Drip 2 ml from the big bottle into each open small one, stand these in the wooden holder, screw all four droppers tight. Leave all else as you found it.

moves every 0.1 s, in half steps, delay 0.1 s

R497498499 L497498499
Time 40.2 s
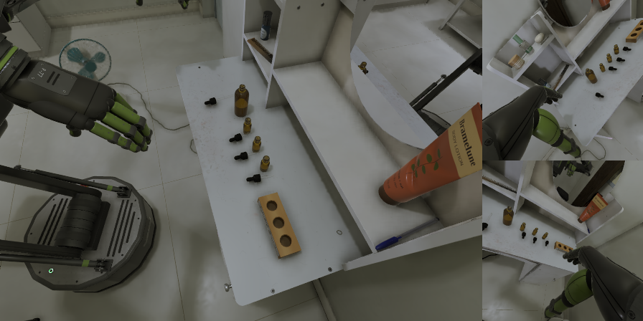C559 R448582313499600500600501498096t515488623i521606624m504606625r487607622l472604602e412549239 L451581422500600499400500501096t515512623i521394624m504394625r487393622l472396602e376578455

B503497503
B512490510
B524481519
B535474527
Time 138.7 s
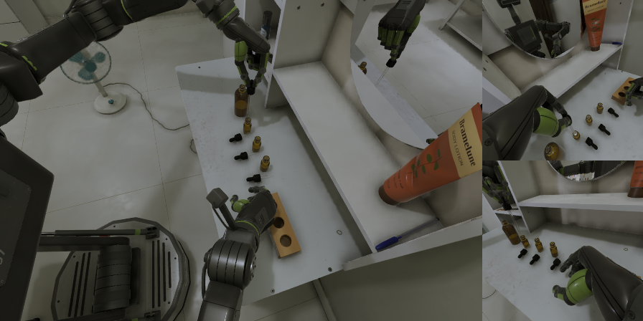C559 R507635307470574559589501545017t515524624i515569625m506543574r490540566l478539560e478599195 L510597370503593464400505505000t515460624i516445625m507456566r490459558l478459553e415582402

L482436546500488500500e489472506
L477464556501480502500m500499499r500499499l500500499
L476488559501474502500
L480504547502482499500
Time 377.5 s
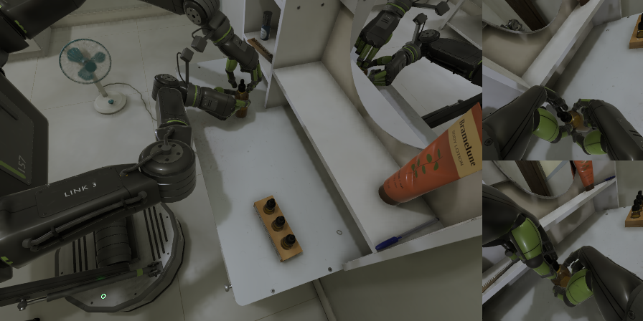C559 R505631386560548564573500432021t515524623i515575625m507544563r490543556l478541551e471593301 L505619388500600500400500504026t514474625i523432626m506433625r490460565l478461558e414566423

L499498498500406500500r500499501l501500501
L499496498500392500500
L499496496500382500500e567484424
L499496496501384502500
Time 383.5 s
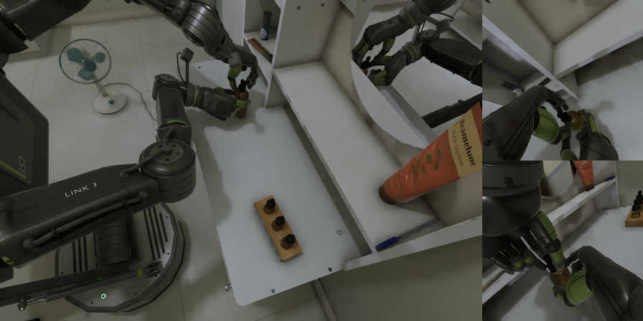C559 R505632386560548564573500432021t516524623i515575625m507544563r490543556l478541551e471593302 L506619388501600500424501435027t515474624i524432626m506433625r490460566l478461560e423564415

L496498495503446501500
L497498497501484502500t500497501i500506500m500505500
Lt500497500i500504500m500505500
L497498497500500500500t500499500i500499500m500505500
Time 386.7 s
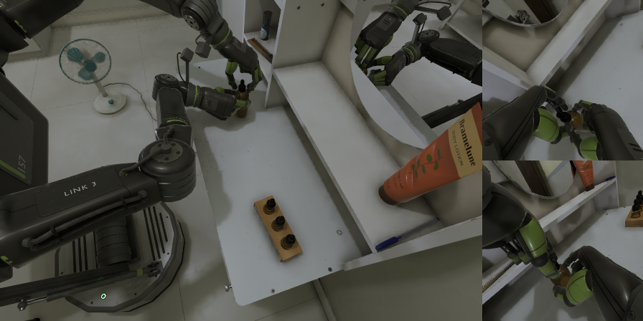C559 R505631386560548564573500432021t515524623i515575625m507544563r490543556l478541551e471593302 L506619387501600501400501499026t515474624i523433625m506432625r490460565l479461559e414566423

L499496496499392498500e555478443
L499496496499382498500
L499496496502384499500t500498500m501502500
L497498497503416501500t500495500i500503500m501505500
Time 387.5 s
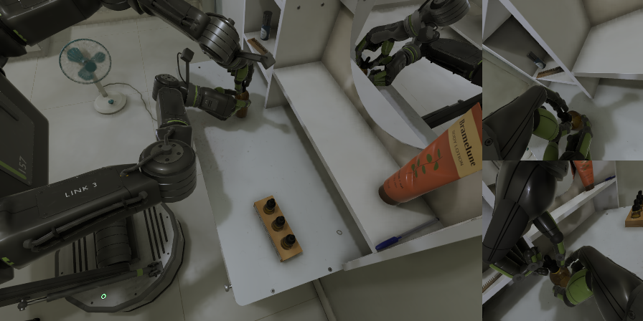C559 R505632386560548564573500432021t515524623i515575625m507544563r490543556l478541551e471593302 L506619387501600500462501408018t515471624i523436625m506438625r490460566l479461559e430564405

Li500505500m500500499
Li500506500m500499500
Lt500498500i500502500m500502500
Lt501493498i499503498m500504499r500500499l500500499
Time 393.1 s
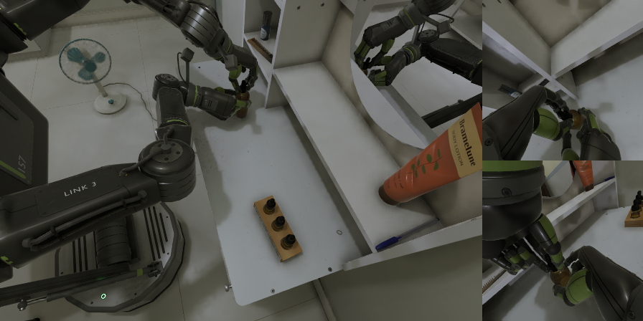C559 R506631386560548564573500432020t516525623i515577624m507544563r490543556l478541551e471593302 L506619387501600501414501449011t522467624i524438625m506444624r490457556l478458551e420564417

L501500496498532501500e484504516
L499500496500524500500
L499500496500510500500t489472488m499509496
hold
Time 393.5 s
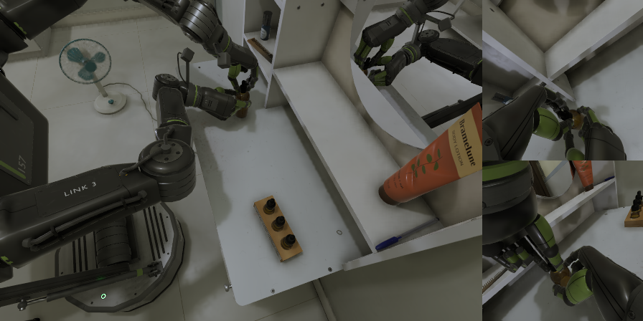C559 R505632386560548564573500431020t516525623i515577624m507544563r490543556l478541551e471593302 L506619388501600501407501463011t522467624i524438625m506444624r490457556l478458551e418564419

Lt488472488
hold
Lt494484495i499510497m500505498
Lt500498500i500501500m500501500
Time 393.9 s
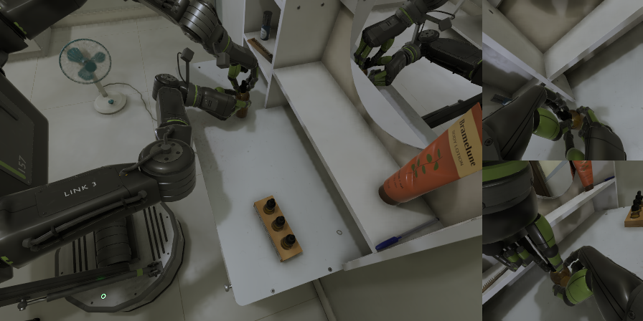C559 R505632386560548564573500432020t516525623i515577624m507544563r490543556l478541551e471593302 L506619387501600501407501463011t520467624i524438625m505444624r490457556l478458551e418565419

Lt501502500i500498500m500498500
Lt500503499i500496500m500495500
Lt497506499i500493499m500489500r500501502l500501501
Lt495506500i500495500m501487501l500501504
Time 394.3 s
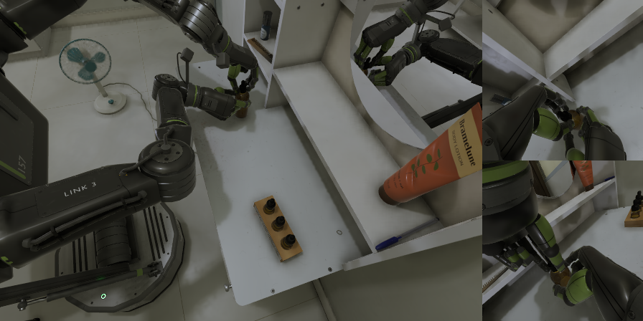C559 R505632386560548564573500432020t516525623i515577624m507544563r490543556l478541551e471593302 L506620387500600501407501464015t522470624i524435625m505443624r490457556l478458551e418565420

Lt495503501i500499500m502492501r500502506l500501503
Lm501498501r500501504l501501505
L497496499500480500500t498499500l500500503
L497494499500438500500m500501500r500500502l500500503
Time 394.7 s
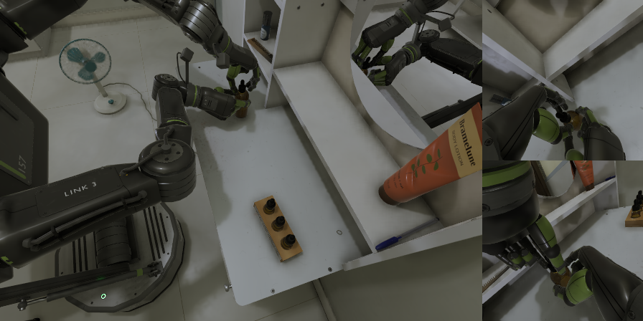C559 R505632386560548564573500432020t515525623i515576624m507544563r490543556l478541551e471593302 L506620387500600501407501464028t516475625i524432625m506431625r490459561l478460555e418565419

L497492499500406500500e552484440
L499494498502394499500r500500502
L497494499502414499500r500500502l501500501
L497498497502456499500r500500502
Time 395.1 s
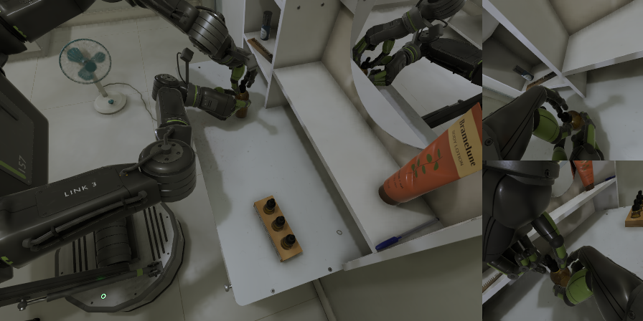C559 R505632386560548564573500432020t515525623i515576624m507544563r490543556l478541551e471593302 L506619387500600500444500417027t515474624i524432625m506432625r490459564l478460558e427563409

L497498499
L497498499500498500500l500501501
hold
hold
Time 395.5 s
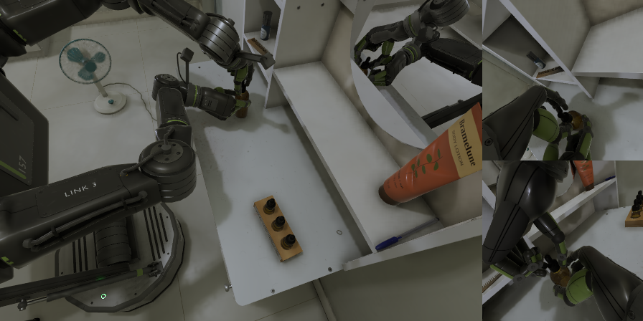C559 R505631386560548564573500432020t515525623i515577624m507544563r490543556l478541551e471593302 L505619387501600500461500408027t515474624i524432625m506432625r490459565l479460559e430563404

L499498498
hold
hold
hold
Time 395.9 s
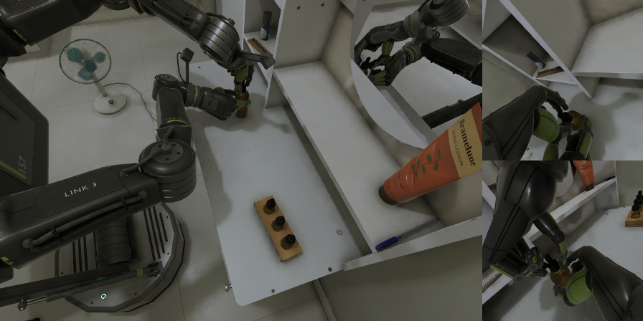C559 R505631386560548564573500432020t515525623i515577624m507544563r490543556l478541551e471593302 L505619387501600500461500408027t515474624i524432625m506432625r490459565l478461560e430563404

hold
hold
hold
hold
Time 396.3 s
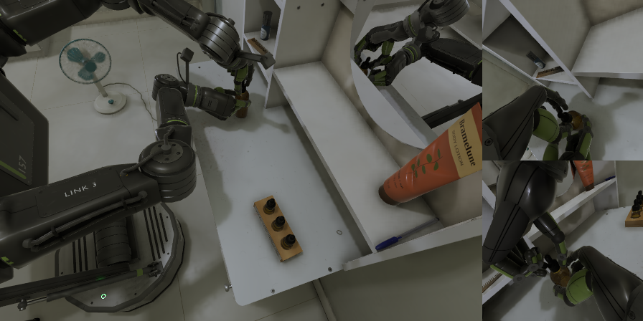C559 R505631386560548564573500432020t515525623i515577624m507544563r490543556l478541551e471593302 L505619387501600500461500408027t515474624i524432625m506432625r490459565l478461560e430563404

L501500496
L503502495501500502500t500496500i500504500m500505500
hold
Lt500496500i500505500m500505500
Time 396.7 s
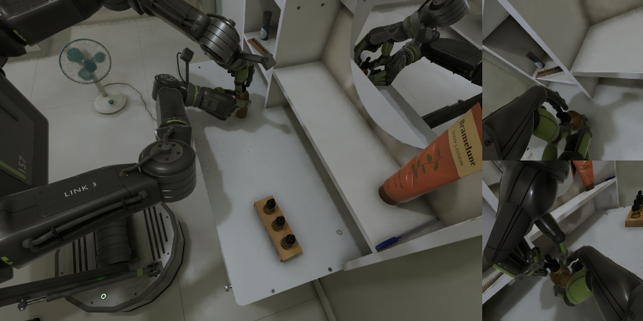C559 R505631386560548564573500432020t515525623i515577624m507544563r490543556l478541551e471593302 L506620387500600500461500408022t516472624i524434625m506435625r490459565l478461560e431564404

Lt499496500i500505500m500505500
L499496498t499501500i500505500m500505500
Li500505500m500500499
Lt501492498i499502499m500503498
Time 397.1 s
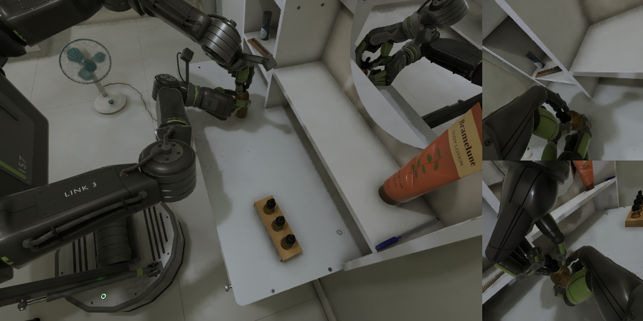C559 R505631386560548564573500432020t515525623i515577624m507544563r490543556l478541551e471593302 L506620387500600500461500408017t515471625i524439626m506439626r490459565l478461560e431564404

Lt502479494i498506497m500508496r500500498l500500498
Lt503476492i498508496m500511496r500500497l501500497
Lt502479493i498510497
L499496498500504500500r500500497l501499497
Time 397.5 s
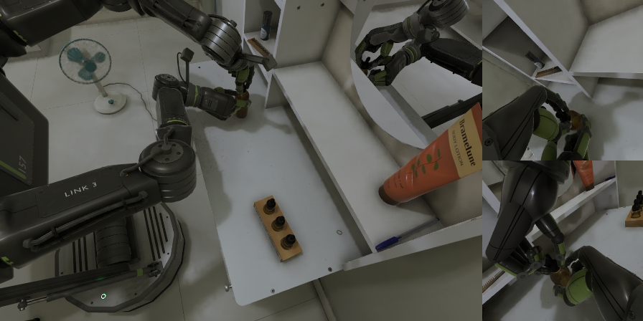C559 R505631386560548564573500432020t515525623i515577624m507544563r490543556l478541551e471593302 L506620387500600500461500408014t515468624i523439625m507439625r490459563l479461557e431564403

L499498498500516500500m499511495r500500497
L499498498500526500500i499510496l500500498
L497498499500532500500r500500497l500500498
L499498498499534498500e481496525
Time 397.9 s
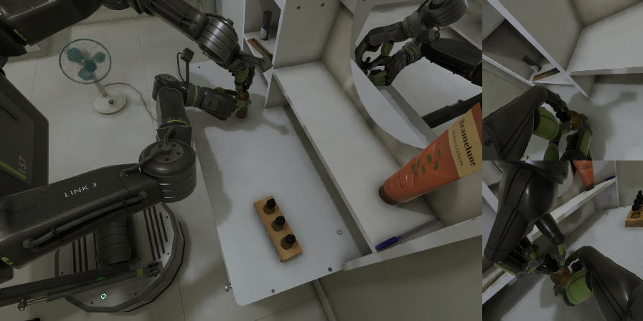C559 R505632386560548564573500432020t515525623i515577624m507544563r490543556l478541551e471593302 L506620387500600500452500413013t516469624i523440625m506440625r490459560l479460555e430564406

L499498498499534498500t500479492m500509496r500499497l500499498
R497496499500500500500 L499498498500534500500t499476491i498511496m500509496l500499498
L499498498500534500500t498473489i497513495m500511495
R497498499 L499498498500534500500t498471487i497515494m500512494r499499499l500499499
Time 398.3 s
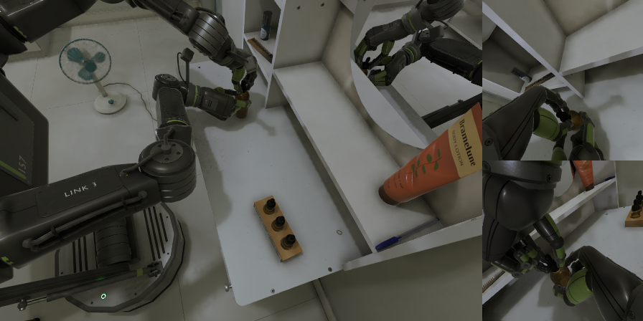C559 R505631386560548564573500432020t515525623i515577624m507544563r490543556l478541551e471593302 L506620387500600500429500430012t520468624i524439625m506441625r491459557l479459552e424564413

L501498497500534500500t496471488
L501500496500532500500t494472488r499499499
L501500496500520500500m499510495r500499499
Lt491472487
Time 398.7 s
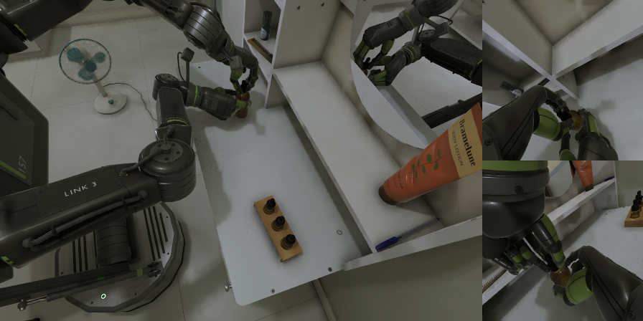C559 R506632386560548564573500431020t516526623i515577624m507544563r490543556l478541551e471593302 L506620387500600501414501448011t523467624i524439625m506443624r490458556l478458551e421565417

hold
Lt490473488
hold
L499498498498510501500t489473488e492498507
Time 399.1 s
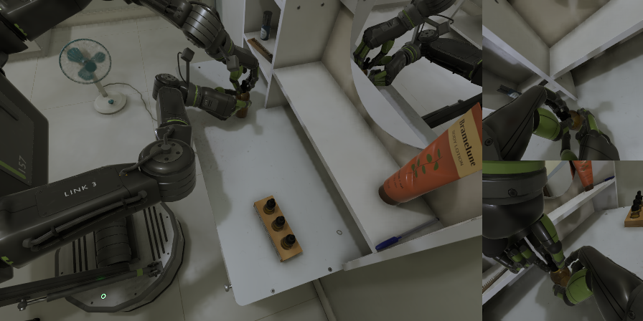C559 R506632386560548564573500431020t516526623i515577624m507544563r490543556l478541551e471593302 L506620387500600501414501449010t522467623i523439625m504443624r490457556l478458551e421565417

L499500498498532501500
L499500498500536500500t487473488
L499498496500520500500
hold
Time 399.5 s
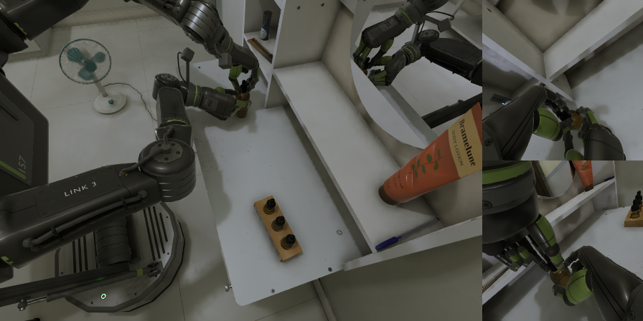C559 R506632386560548563573500431020t516525623i515577624m507544563r490543556l478541551e471593302 L506620387500600501406500466011t520467624i524438625m504443624r490457556l478458551e418565419

hold
Rt501538483 Lt489473488i498517494m501509496
Lt491474489i498516494
Lt494487496i499508498m501504498
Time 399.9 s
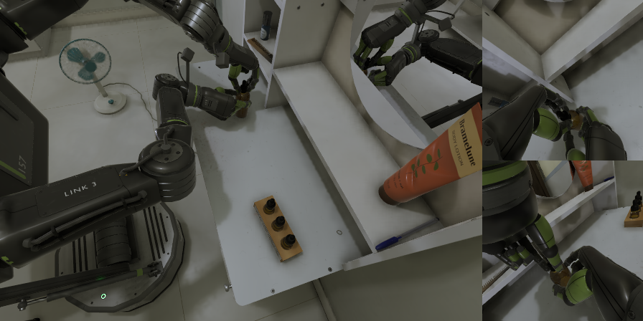C559 R506631386560548563573500431020t517525624i515577624m507544563r490543556l478541551e471593302 L506620387500600501406500467011t518467624i524438625m505443624r490457556l478458551e418565420

R496496499 L499500496t501500500i499500500m499500500
R498494501 Lt501502500i499498500m499497500
R498492501t500537485i508449477 Lt500503499i500496499m499495500
Rt500518495i503473494 Lt498506500i500493500m501489501r500501502l500501502
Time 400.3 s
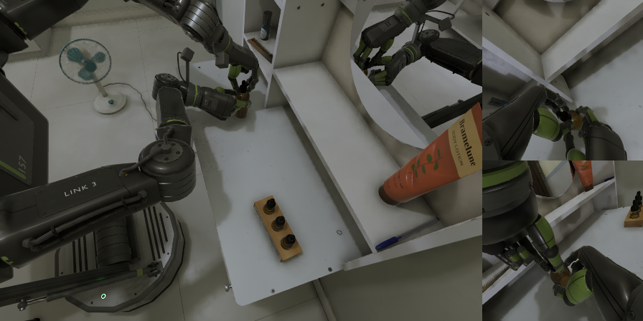C559 R506631386560548564573500432020t515526623i515577624m507544563r490543556l478541551e471593302 L506620387500600501406500467016t520470624i523436625m504442624r490457556l478458551e418565420

R497492497t503500500i499500500 L499496498t497506500i500495500m501489501r500501504l500501503
R499494496t504499500i499504500 L499478498t497504500i500498500m502494501r500503505l501503504
R501494497t503498500i500506500 L499452498i500499500m501498500r500501506l501501505
Rt501488500i500509500m500499503r500498502l500499501 L487436506t499510500i500490500m501490500r500500504e485468505
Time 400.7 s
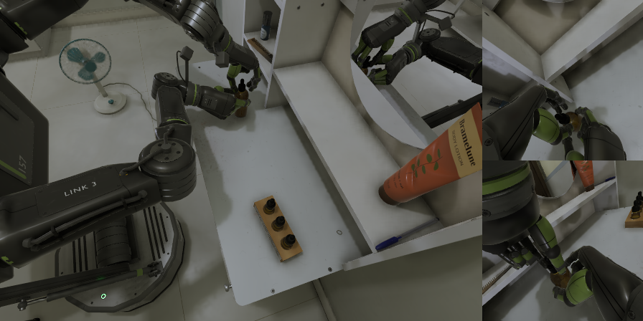C559 R505631386560548564573500432024t515522624i514578624m507544563r490543556l478541551e471592302 L506618387500600501406500467030t517476624i524431625m505431625r490459560l478460554e418565420

R499494496t500487500i501508501m500500506r500499504l500499503 L471432520r500499503l500500503e470464517
R489494487t499492500i500502500m500500506r500497504l501497504 L452438539r500500502
R477496476t499498500i500496500m500500506r500499506l501499505 L436450553r500500502l500500502
R469496464i500496500m499499505r500499503 L425460559
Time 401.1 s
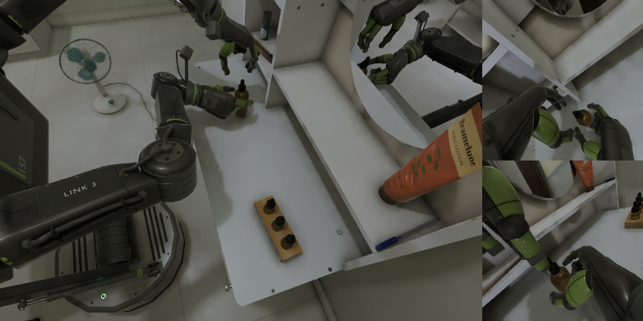C559 R504630384560548564573500432040t515510624i515586625m507544569r490540560l479539555e472592300 L499604394500600501406501467049t515485624i524421625m506421625r490459565l478461559e407558426

R462494456t500501500r500500502l500500502 L425460559r500500501
R459486446m500500502r500500502l500500502e518484473 L435466552
R460476438e521458474 L452472538
R465462429r500500502l500500502e522436471 L471484520
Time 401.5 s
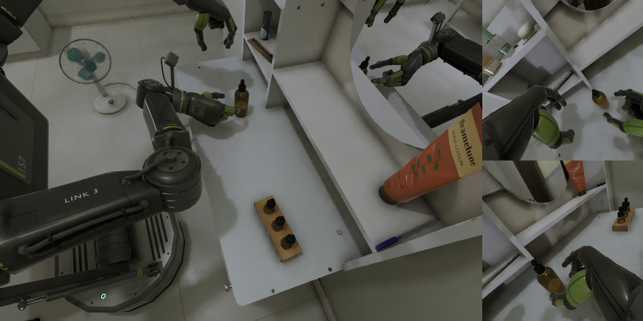C559 R496628376560548564573500432037t515511624i515583625m506543573r490540563l479539558e475591296 L485597405501600501406501467050t515486624i524421625m506421625r490459566l478461560e395558433

R467450422r500500502e519418470 L489492506
R472452429e513416475 Le498498501
R479462446e503432484 L499498498
R487478467e499460492
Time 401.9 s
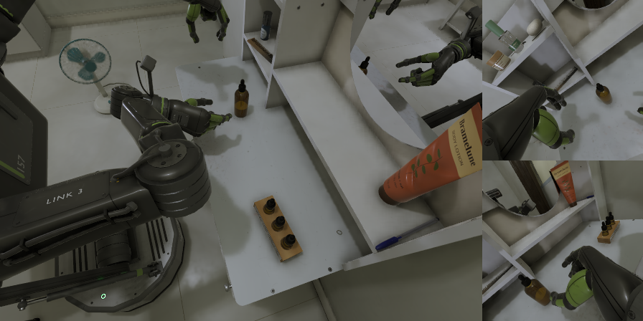C559 R489618360560548565574500432037t515511624i515583625m506543574r490540566l478539560e479571288 L482595408500600501406500467050t515486624i524421625m506421625r490459566l478461560e391558434

R493488485
hold
hold
hold
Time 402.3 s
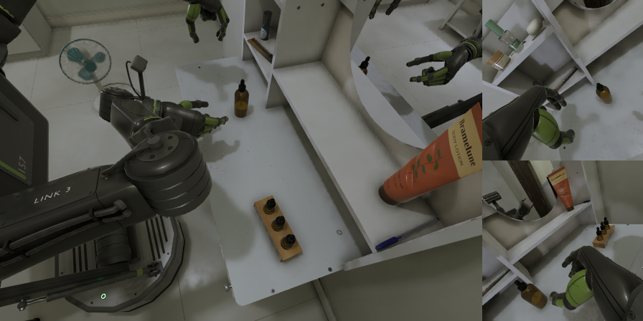C559 R487616357560548564573500432037t515511624i515583625m506543574r490540566l478539560e479569288 L481595408500600501406500467050t516486624i524421625m506421625r490459566l478461560e391558434

R499498498
R499498496
hold
hold
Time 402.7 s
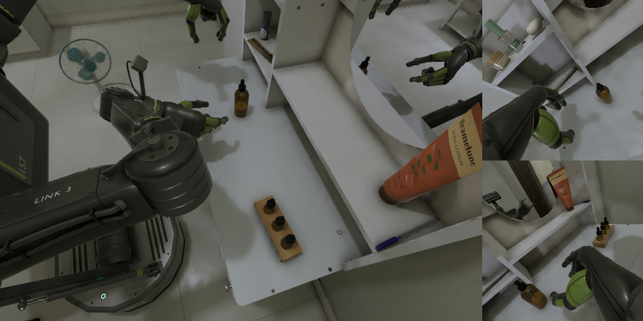C559 R487616357560548564573500432037t515511624i515583625m506543574r490540566l478539560e479569288 L481595408500600501406500467050t516486624i524421625m506421625r490459566l478461560e391558434

hold
hold
hold
hold
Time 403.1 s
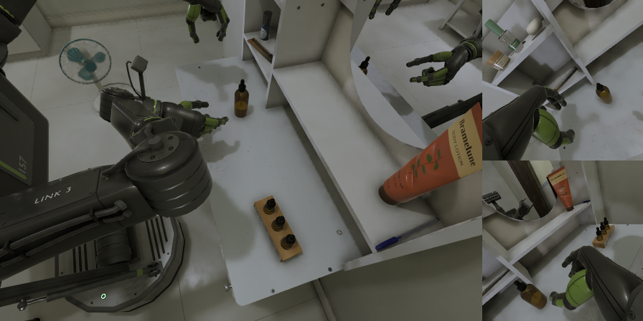C559 R487616357560548564573500432037t515511624i515583625m506543574r490540566l478539560e479569288 L481595408500600501406500467050t515486624i524421625m506421625r490459566l478461560e391558434

hold
hold
hold
hold
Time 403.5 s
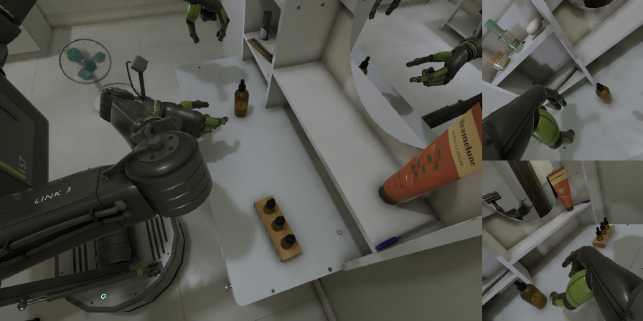C559 R487616357560548564573500432037t515511624i515583625m506543574r490540566l478539560e479569288 L481595408500600501406500467050t515486624i524421625m506421625r490459566l478461560e391558434

hold
hold
hold
hold
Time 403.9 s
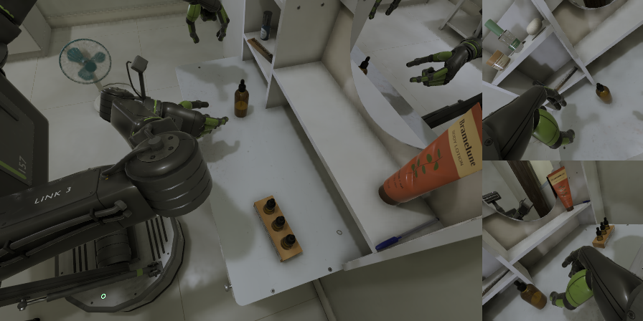C559 R487616357560548564573500432037t515511624i515583625m506543574r490540566l478539560e479569288 L481595408500600501406500467050t516486624i524421625m506421625r490459566l478461560e391558434

hold
hold
hold
hold
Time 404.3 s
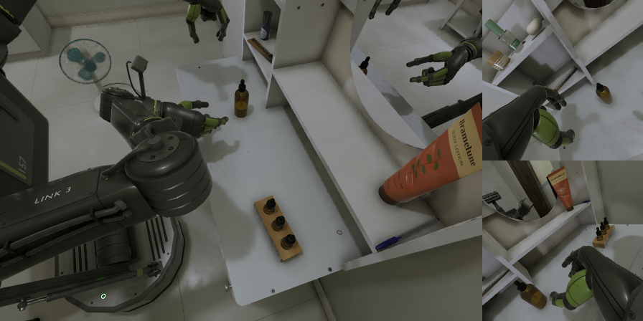C559 R487616357560548564573500432037t515511624i515583625m506543574r490540566l478539560e479569288 L481595408500600501406500467050t515486624i524421625m506421625r490459566l478461560e391558434

hold
hold
hold
hold
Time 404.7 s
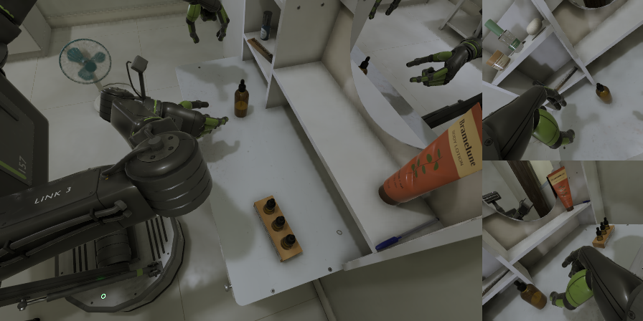C559 R487616357560548564573500432037t515511624i515583625m506543574r490540566l478539560e479569288 L481595408500600501406500467050t515486624i524421625m506421625r490459566l478461560e391558434

hold
hold
hold
hold
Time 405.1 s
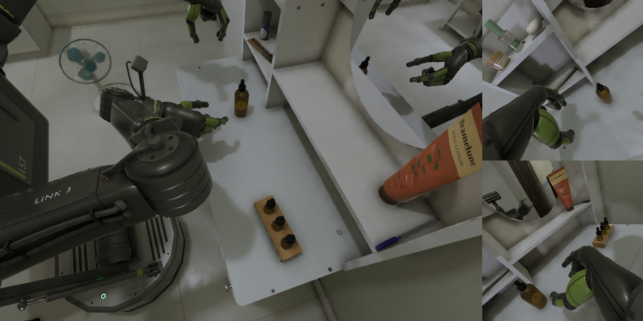C559 R487616357560548564573500432037t515511624i515583625m506543574r490540566l478539560e479569288 L481595408500600501406500467050t515486624i524421625m506421625r490459566l478461560e391558434

hold
hold
hold
hold
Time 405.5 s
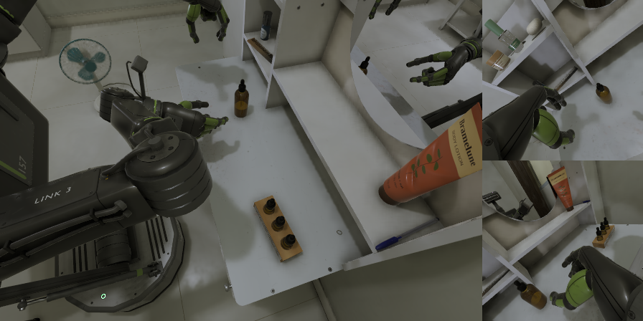C559 R487616357560548564573500432037t515511624i515583625m506543574r490540566l478539560e479569288 L481595408500600501406500467050t516486624i524421625m506421625r490459566l478461560e391558434

hold
hold
hold
hold
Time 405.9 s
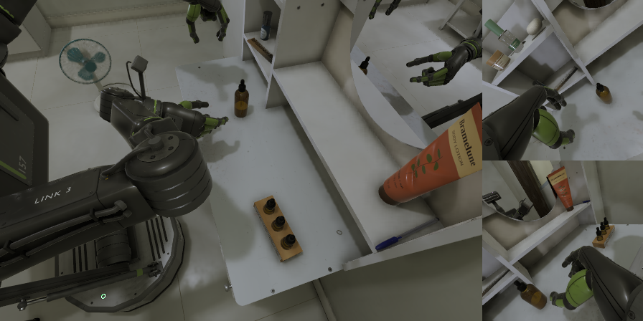C559 R487616357560548564573500432037t515511624i515583625m506543574r490540566l478539560e479569288 L481595408500600501406500467050t515486624i524421625m506421625r490459566l478461560e391558434

hold
hold
hold
hold
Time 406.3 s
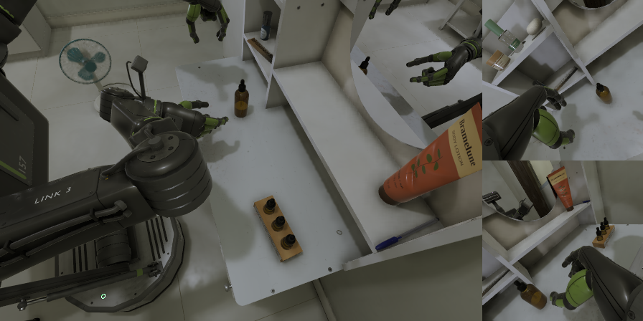C559 R487616357560548564573500432037t515511624i515583625m506543574r490540566l478539560e479569288 L481595408500600501406500467050t516486624i524421625m506421625r490459566l478461560e391558434

hold
hold
hold
hold
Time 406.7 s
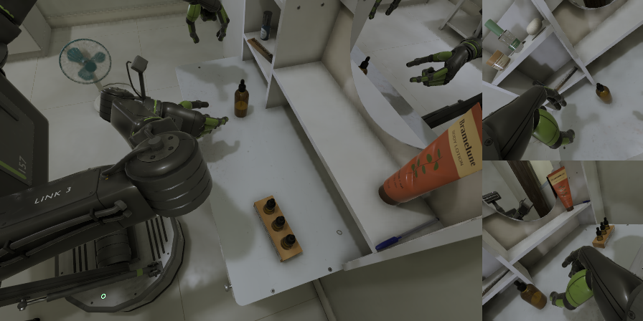C559 R487616357560548564573500432037t515511624i515583625m506543574r490540566l478539560e479569288 L481595408500600501406500467050t515486624i524421625m506421625r490459566l478461560e391558434

hold
hold
hold
hold
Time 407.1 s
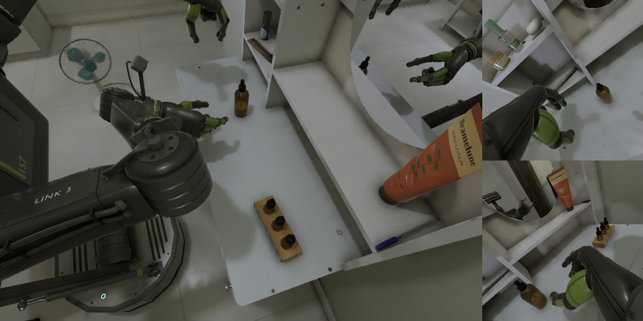C559 R487616357560548564573500432037t515511624i515583625m506543574r490540566l478539560e479569288 L481595408500600501406500467050t516486624i524421625m506421625r490459566l478461560e391558434

hold
hold
hold
hold
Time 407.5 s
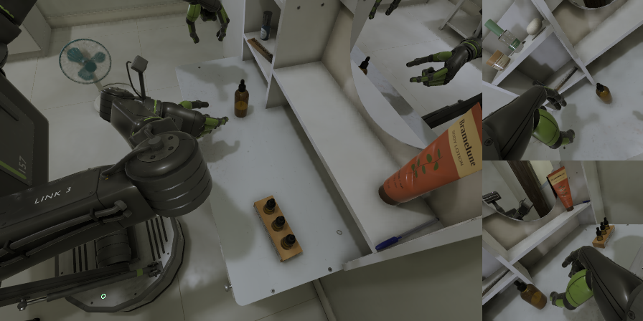C559 R487616357560548564573500432037t515511624i515583625m506543574r490540566l478539560e479569288 L481595408500600501406500467050t515486624i524421625m506421625r490459566l478461560e391558434

hold
hold
hold
hold
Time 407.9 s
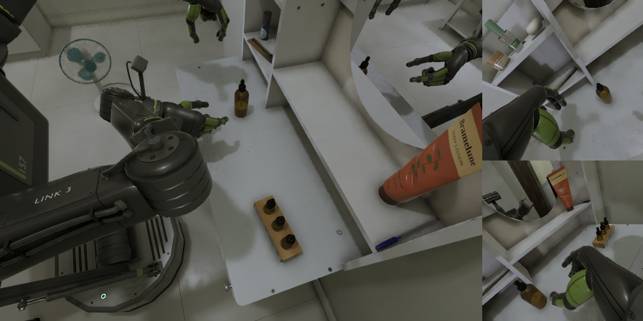C559 R487616357560548564573500432037t515511624i515583625m506543574r490540566l478539560e479569288 L481595408500600501406500467050t515486624i524421625m506421625r490459566l478461560e391558434

hold
hold
hold
hold
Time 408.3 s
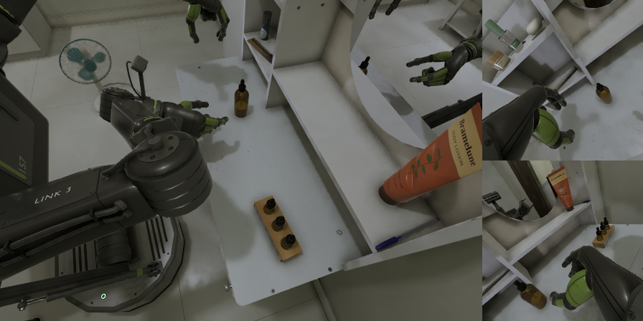C559 R487616357560548564573500432037t515511624i515583625m506543574r490540566l478539560e479569288 L481595408500600501406500467050t515486624i524421625m506421625r490459566l478461560e391558434

hold
hold
hold
hold
